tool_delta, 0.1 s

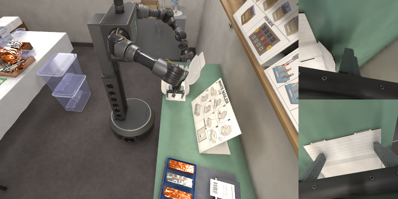R 189 962 871, 2 99 17, -99 0 11, 109. L 374 929 1232, 35 74 -58, 87 -49 -9, 0. Base. Camera 978, -2 75 66, 100 2 0

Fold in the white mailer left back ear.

R501501508500500501501 L503495503499505501500 B500500500
